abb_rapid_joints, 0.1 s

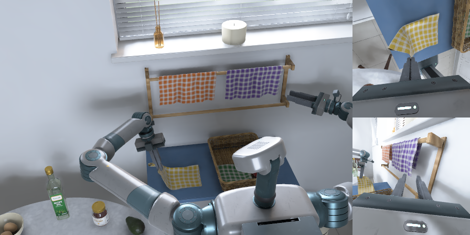R joints 66 63 -54 83 155 -39 -73, 761 -342 339, 59 81 4, 81 -59 0, 35. L joints 100 52 -101 92 113 -87 30, 592 313 122, -19 -23 -95, -11 -96 25, 2. Torso joints 604. Base. Camera -752 311 1364, 81 -5 -58, -10 -99 -5
T_ROB_R: MoveAbsJ [65.6,62.7,-53.7,83.2,155.3,-39.4,-73.1], vmax, fine, tool0;
T_ROB_R: g_MoveTo 35.2;
T_ROB_L: MoveAbsJ [100.3,52.2,-100.9,91.8,113.5,-87.4,29.9], vmax, fine, tool0;
T_ROB_L: g_MoveTo 2.3;
Set_torso [604.2];
Set_base [0.0,0.0,0.0];

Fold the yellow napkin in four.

T_ROB_L: MoveAbsJ [103.7,45.9,-104.0,94.5,108.2,-91.3,39.9], vmax, fine, tool0;
T_ROB_L: g_MoveTo 0.0;
